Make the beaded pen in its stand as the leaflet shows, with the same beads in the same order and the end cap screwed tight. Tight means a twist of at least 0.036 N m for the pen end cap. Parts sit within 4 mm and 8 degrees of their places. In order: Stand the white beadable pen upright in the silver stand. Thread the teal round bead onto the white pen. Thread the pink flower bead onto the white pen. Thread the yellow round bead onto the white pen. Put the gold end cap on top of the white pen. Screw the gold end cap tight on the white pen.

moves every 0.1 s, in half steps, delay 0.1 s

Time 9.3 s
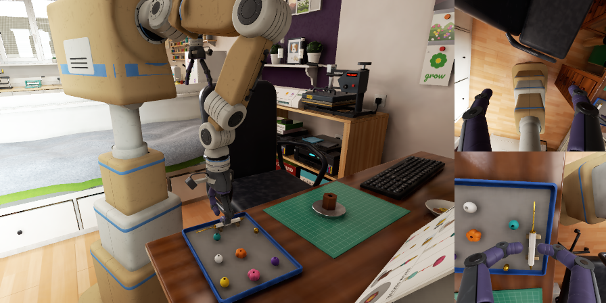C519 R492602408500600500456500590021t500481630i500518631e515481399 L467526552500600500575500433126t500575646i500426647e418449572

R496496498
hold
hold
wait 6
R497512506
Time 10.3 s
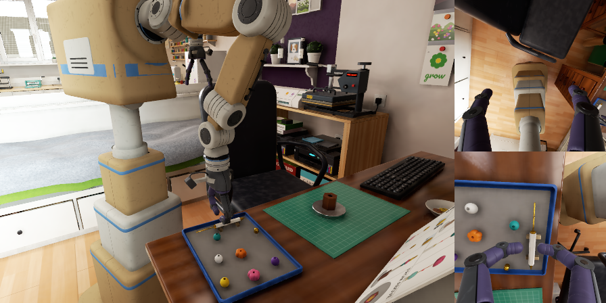C519 R491602408500600500456500590021t500481630i500518631e515481399 L467526552500600500575500433126t500575646i500426647e418449572

R497526510
R497534508
R498530502
R498518502
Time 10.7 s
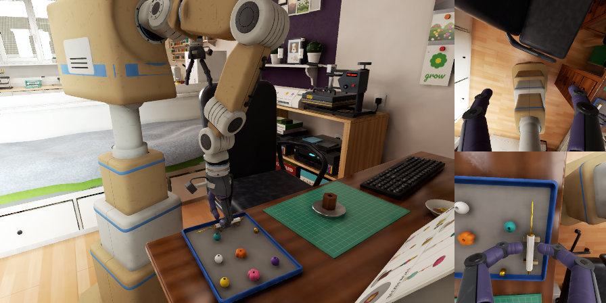C519 R491609409500600500456500590021t500481630i500518631e513487398 L467526552500600500575500433126t500575646i500426647e418449572

hold
R498498500
Rt500506500i500495500
hold
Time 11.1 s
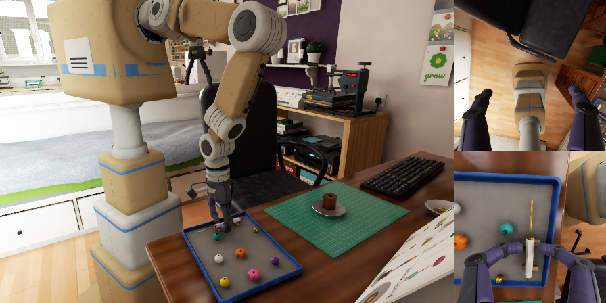C519 R491610409500600500456500590019t500482630i500518631e513488398 L466526552500600500575500433126t500575646i500426647e418449572

Ri500495500
Rt500503500i500495500
Rt500503500i500495500
Rt500503500i500495500
